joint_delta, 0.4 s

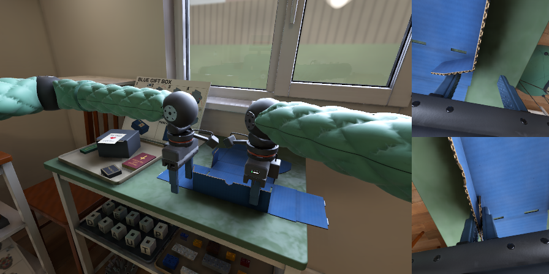R joints 99 58 -101 113 92 -84 -43, 718 -302 795, 0 0 -100, 99 12 0, 9. L joints 89 20 -89 106 89 -90 2, 675 -105 794, 0 0 -100, -99 -12 0, 65. Torso joints 465. Base. Camera 306 -401 1121, 80 48 -37, 52 -85 2

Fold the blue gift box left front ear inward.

R498500499500499501496497 L499454500433496500479472 T503 B500500500
